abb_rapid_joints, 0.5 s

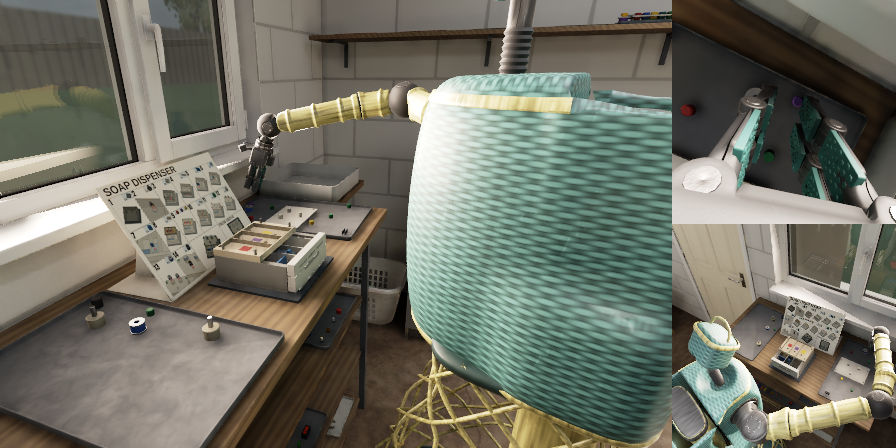R joints 103 38 67 77 -79 -59 9, 967 -240 998, 30 16 -94, 45 -89 -1, 26. Torso joints 673. Base. Camera -110 729 1397, 54 -76 -37, -81 -58 -1
MoveAbsJ [103.1,38.4,67.2,76.8,-79.2,-58.6,9.5], vmax, fine, tool0;
g_MoveTo 25.6;
Set_torso [672.7];
Set_base [0.0,0.0,0.0];

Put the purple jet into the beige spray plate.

MoveAbsJ [102.4,36.4,64.7,74.2,-82.9,-54.9,20.9], vmax, fine, tool0;
